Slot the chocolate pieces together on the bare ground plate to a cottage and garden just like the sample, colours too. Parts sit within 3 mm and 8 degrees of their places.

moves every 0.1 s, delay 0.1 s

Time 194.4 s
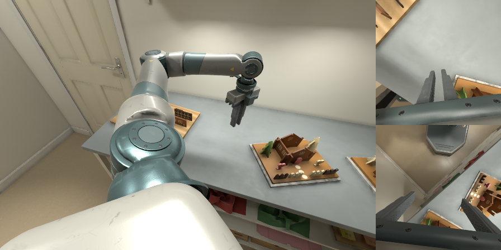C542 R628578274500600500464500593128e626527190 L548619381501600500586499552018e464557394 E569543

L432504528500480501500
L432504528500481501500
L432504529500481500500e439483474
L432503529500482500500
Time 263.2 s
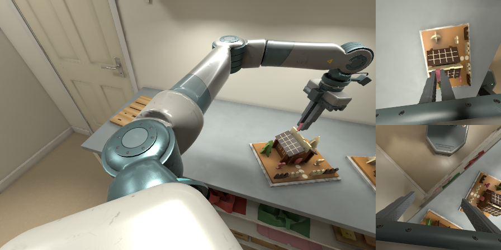C542 R627578274500600500464500593128e626527190 L612607363499600500511500401011e529544383 E569543

hold
hold
hold
hold
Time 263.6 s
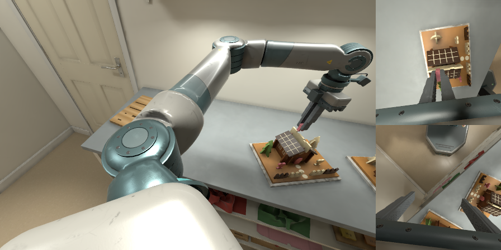C542 R627578274500600500464500593128e626527190 L612608363500600500511500401011e529544383 E569543

hold
L499500499
L499501499500501500500
L499503499
L499504499
L499505499
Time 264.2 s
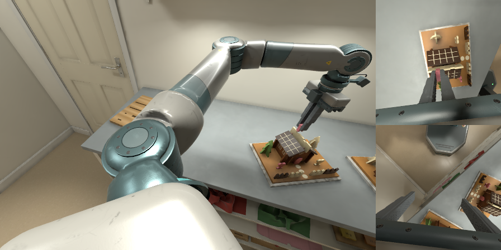C542 R627578274500600500464500593128e626527190 L612609363499600499510499400011e529544383 E569543

L499506498
L499506498
L499507498
L499507499
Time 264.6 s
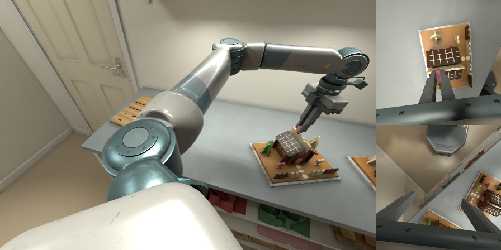C542 R627578274500600500464500593128e626527190 L612611363500600499510499400011e529545383 E569543

L499507499
L499506499
hold
hold
